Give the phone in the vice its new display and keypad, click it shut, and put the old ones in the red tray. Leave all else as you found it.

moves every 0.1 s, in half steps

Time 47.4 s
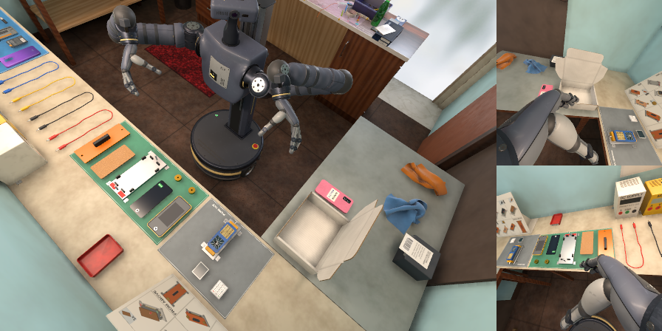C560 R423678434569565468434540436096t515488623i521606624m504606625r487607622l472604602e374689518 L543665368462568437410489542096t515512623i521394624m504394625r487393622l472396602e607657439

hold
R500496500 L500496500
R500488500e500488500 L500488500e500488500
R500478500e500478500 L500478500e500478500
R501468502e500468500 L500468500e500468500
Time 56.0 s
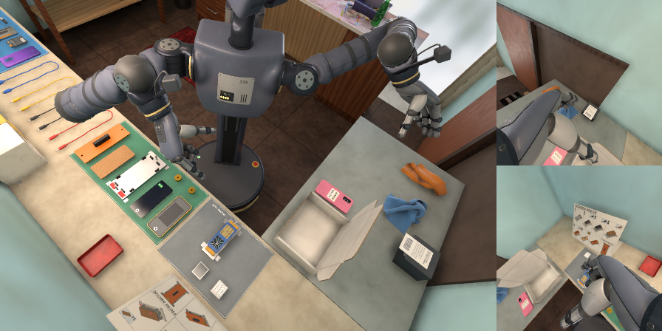C560 R489628329573566517487539409067t515491624i515602625m506543575r490541566l479539560e399639366 L624613348507566426402489481096t515509624i521398625m504397625r487397622l472398604e633606444

R493536499486482518500t500513501i500488501 L501466460479518488500t500488501i500513501m500512500r500512500
R490558498482474527500t500513500i500487500 L502446439467526482500t500487500i500512500m500512500r500512500l501510504
R489572496475466532500t500512500i500487500 L505434427458532478500t500488500i500511500m500512500r500512500l501510503
R489578496473462535500t500513500i500487500 L504432420455536475500i500504500m500503500r500507500l501506502
R488582499473462535500t500511500i500491500m500500499 L501434422454538473500t500498500m500501500r500501500l500504501
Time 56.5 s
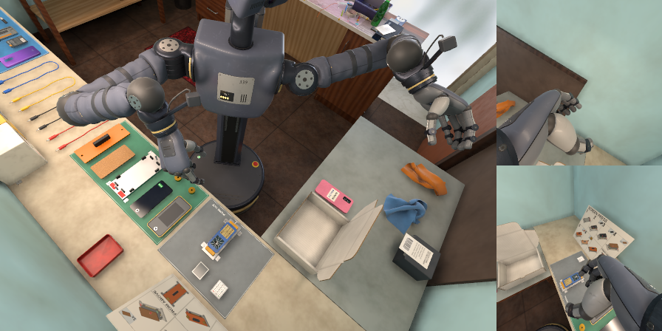C560 R485647328546587519507517402036t515511624i515581625m506543575r490541566l479539559e398644367 L624596329493538408401507510062t515491624i521414626m504413625r488414622l473412609e639615438

R489582501471462536500t500501500i500498500 L497436428455538471500t500494500i500503500m500502500r500502500l500502500e528566462
R487582502472460538500t500505500i500493500 L495444434457536470500t501478497i500513499m500508499
R487582502472460538500t501520497i502478496m500500498r500500498l500500498 L488454437459536466500t500499500i500503500m500504500l500501500
R487584502473462535500t500501500i500498500m500500501r500499500l500499500 L480466439460536464500
R487586502473462535500t500496500i500507500m500500501r500500501l500500501 L471482439463536460500
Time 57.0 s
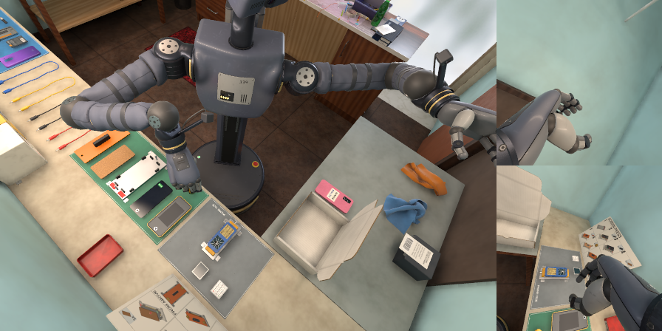C560 R481671328508600504541500409019t516522624i516569624m506543573r490540565l479539559e395652370 L620582311467508406417545533054t515487624i521418626m504417625r488416622l473414609e645632426

R486586502472462538500l500500501e487520515 L459500442467536458500
R487586504472460538500 L446518444469536457500
R488588503473462535500 L435534447472538456500
R488594499473464533500 L421552447477538456500
R489598496478468528500 L411566449481536456500
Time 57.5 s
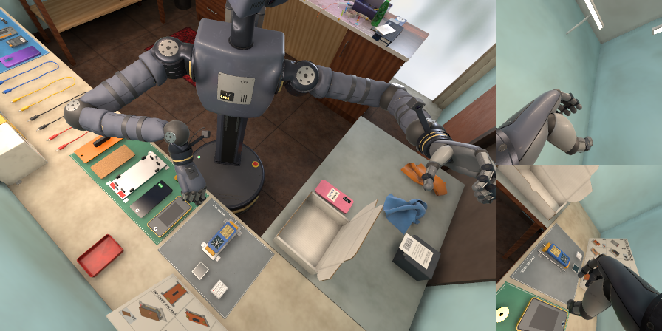C560 R477693327480595478569497427031t515515624i515579625m506543574r490541566l479539560e392660374 L604589298440504420453579539057t515490624i521417626m504417625r488416622l473414609e645644412

R493598490485478520500 L408574455484534457500
R498586487490488511500 L409574463485532459500
R501566488e504524505 L409574472486530462500
R501544493498498501500e504514503 L408576480489530463500
R500518496 L409580486492530464500
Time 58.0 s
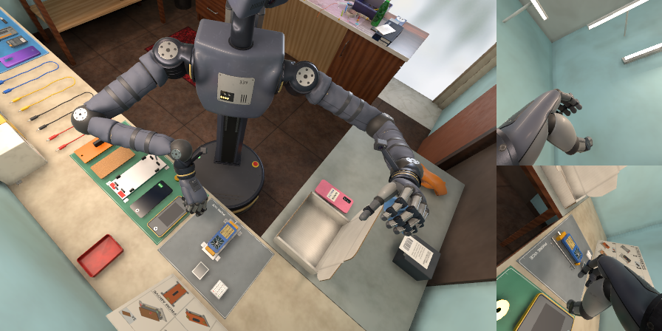C560 R476714324473591467577500436031t515515624i515579625m506543574r490541566l479539560e392669377 L575613289422524441503594534057t515490624i521417626m504417625r488416622l473414609e638660392

R500504500500500500500 L409580490493530466500
L410582492493532466500
L412584496493532466500
L413586499492532464500
L414586506494534463500
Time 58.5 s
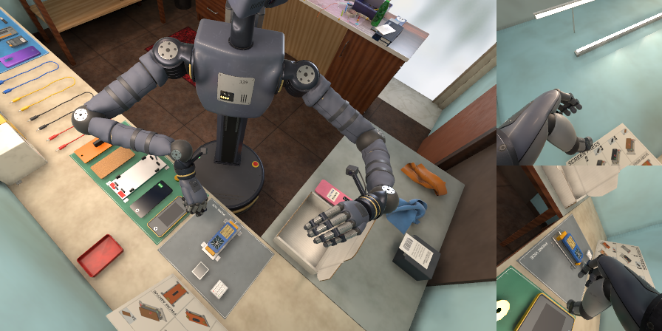C560 R476714324473591467577500436031t515515624i515579625m506543574r490541566l479539560e392669377 L550637289420547463542588520057t515490624i521417626m504417625r488416622l473414609e629666378

L414586510494534463500
L417588515494534463500
L420590518494536463500
L422590522494538461500
L425592525495540456500
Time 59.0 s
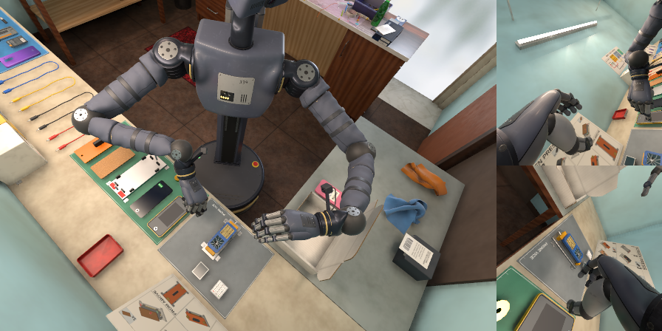C560 R476714324473591467577500436031t515515624i515579625m506543574r490541566l479539560e392669377 L528664295433573486574567494058t515490624i521417626m504417625r488416622l473414609e617666364

L431590526494542454500
L439586529494542454500
R500500500 L446582530494542454500
L455578530493542452500
L462576532493540452500
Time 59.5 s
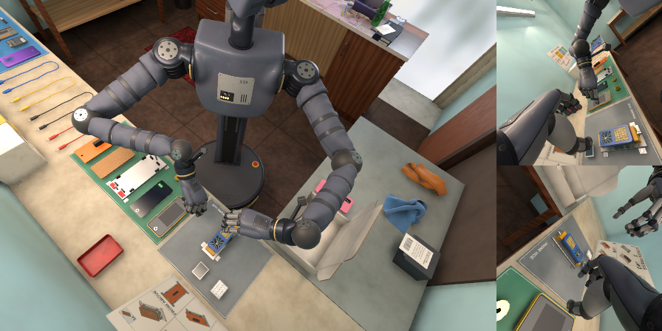C560 R476714324473591467577500436031t515515624i515579625m506543574r490541566l479539560e392669377 L515688303469595501586529458058t515490624i521417626m504417625r488416622l473414609e599661351

L464580531494540454500
L466586525496536460500
L472592511497526470500
L479590499496516482500
L488572493498508492500
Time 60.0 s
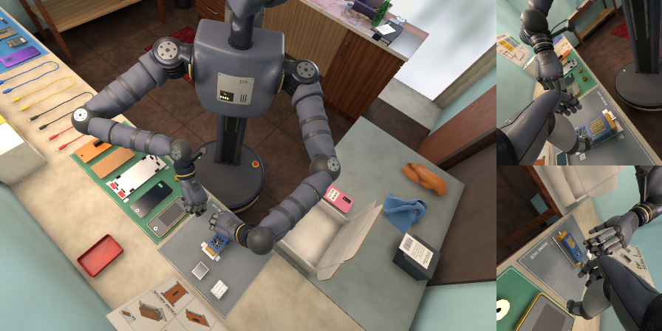C560 R476714324473591467577500436031t515515624i515579625m506543574r490541566l479539560e392669377 L508712307498600502577503436058t515490624i521417626m504417625r488416622l473414609e580662344

L495546494
L498520496
hold
L500500500
hold
hold
L500498500
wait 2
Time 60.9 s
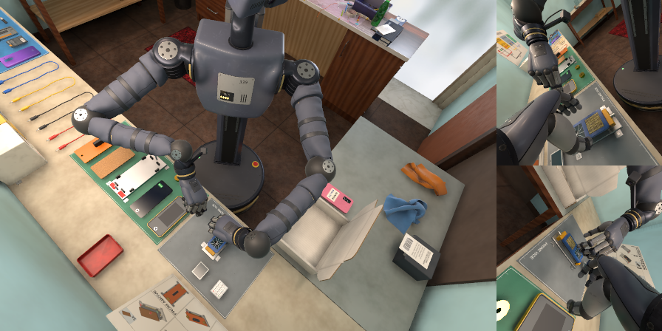C560 R476714324473591467577500436031t515515624i515579625m506543574r490541566l479539560e392669377 L508716306498600502577503436058t515490624i521417626m504417625r488416622l473414609e578665344

L496520495
L489542490
L486550489
L489546490
L493530495
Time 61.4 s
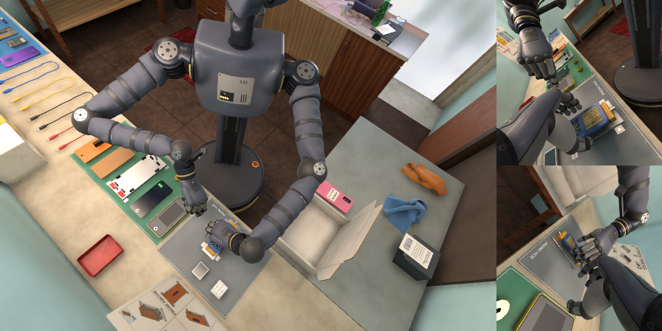C560 R476714324473591467577500436031t515515624i515579625m506543574r490541566l479539560e392669377 L505726304498600502577503436058t515490624i521417626m504417625r488416622l473414609e571668344

L497512499
L500504500
hold
hold
hold
Lt500495500i500505500m500505500r500505500l500504500
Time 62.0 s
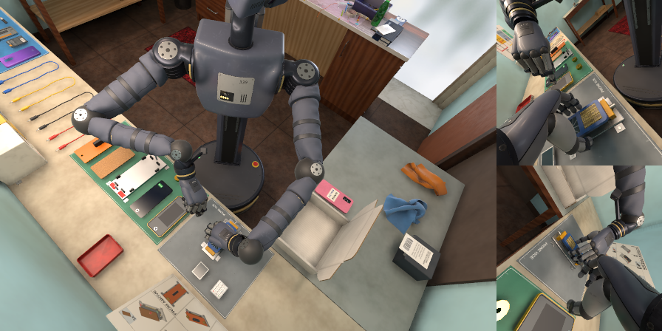C560 R476714324473591467577500436031t515515624i515579625m506543574r490541566l479539560e392669377 L505728304498600502577503436058t515490624i521417626m504417625r488416622l473414609e570669345

hold
Lm500505500r500505500l500504500
Lt500496500i500505500m500505500r500505500l500504500
Lt500496500i500505500m500502500r500505500
Lt500496500i500501500m500500499r500505500l500504500
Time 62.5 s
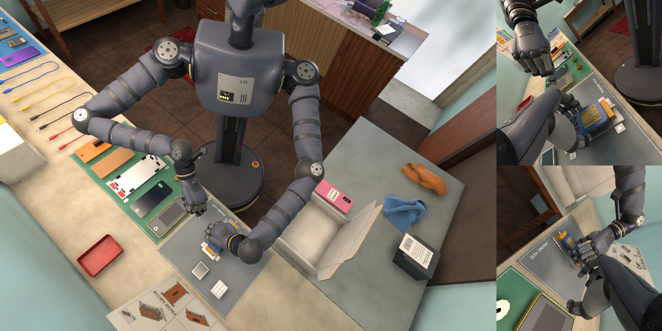C560 R476714324473591467577500436031t515515624i515579625m506543574r490541566l479539560e392669377 L505728304498600502577503436046t515484624i521423626m504422626r488423622l473421609e570669345

Lt500494499i500504499m500502499r500501500l500506500
Lt501478495i500512497m500507498r500503499
Lt503464489i499521495m500512498r500505499
Lt504460486i499524494m500513497r500507499
L500496500t504460486i499524494m500514497l500501500
L500494500i500525494l500502500
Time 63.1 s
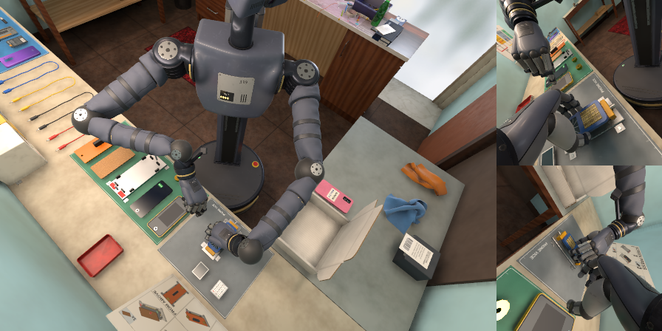C560 R476714324473591467577500436031t515515624i515579625m506543574r490541566l479539560e392669377 L505728304498600502576503436042t515481624i521424625m504423625r487423622l473427609e570669345

L500488500t504460485r501507499
L502484499i499524494
L502478499
L502472499
L503472501
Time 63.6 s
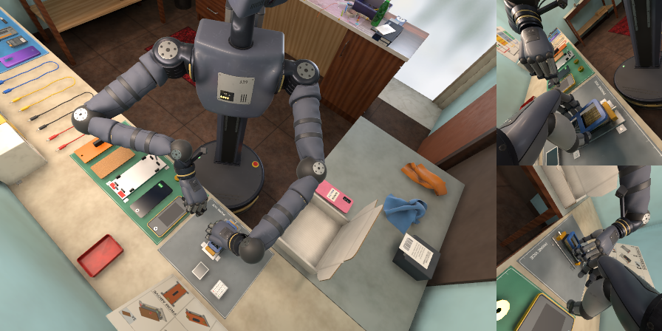C560 R476713324473591467577500436031t515515624i515579625m506543574r490541566l479539560e392669377 L505723304498600502577503436042t516481624i520424625m503424626r488425621l473429609e571667344

L500462500
L509460496496494502500
L527468492491482504500
R508500494 L543480488488474508500
R522502481 L550494485486470509500
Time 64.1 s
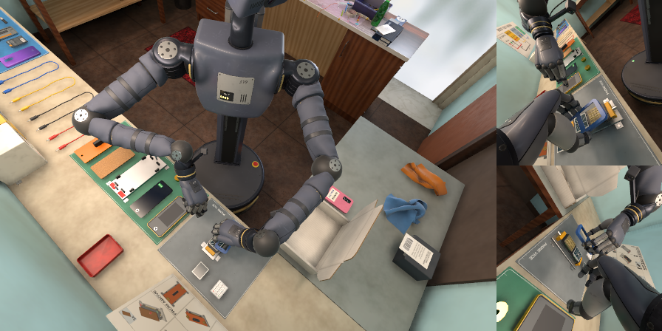C560 R477714323473591467577500436031t515515624i515579625m506543574r490541566l479539560e393669377 L512715301494600494585502447042t516481624i520424625m503424626r488425621l473429609e583664345

R536504463 L551502482485468510500
R547508449 L550506483485468511500t501460485i500525494m501514496
R556510445 L550506485485468511500
R557508444 L550504485485468510500
R557508442 L550504485485468510500
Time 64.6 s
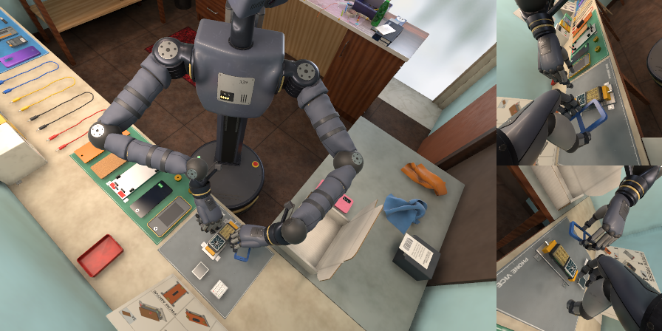C560 R491716309473591468577500436031t515515624i515579625m506543574r490541566l479539560e407672366 L525716296489597477597505476042t516481624i521424626m504424626r488425621l473429609e604667355

R557510442 L548504484485470510500
R547520451e555504471 L548504484486470509500
R534536464 L548504484486468509500
R519544480 L540504487486472509500
R508540494 L530502492490480507500
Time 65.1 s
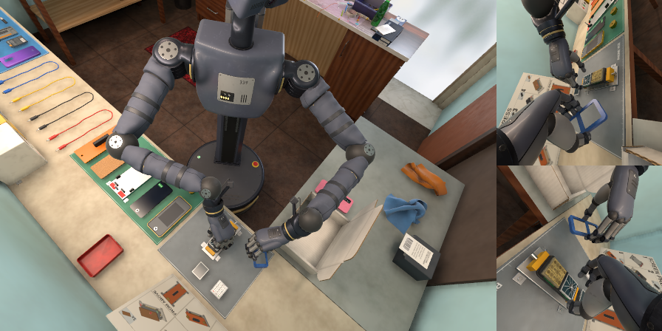C560 R500723299473591468577500436031t515515624i515579625m506543574r490541566l479539560e420675360 L537717291490592463599511500042t516481624i521424626m504424626r488425621l473429609e618668365

R500528500 L517500494493488503500
R500518500 L507500497
R500508500
hold
hold
hold
